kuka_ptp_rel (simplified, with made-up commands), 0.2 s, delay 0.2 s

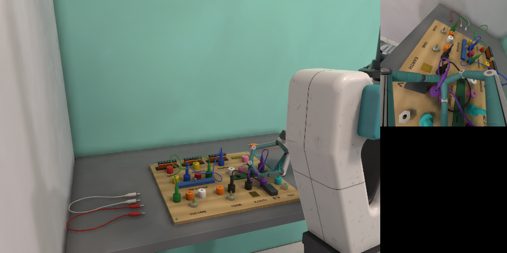R joints 94 76 -117 131 100 -27 53, 459 -142 35, 19 71 -67, 97 -26 0, 4, tips 0 -13 165, 5 5 166, -4 5 166. Torso joints 334. Base. Camera -262 416 516, 86 -40 -31, -43 -90 -1

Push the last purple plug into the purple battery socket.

PTP_REL {A1 -0.20, A2 0.20, A3 0.09, A4 -0.20, A5 0.52, A6 -0.07, A7 -0.76}
GRIP(4.0)
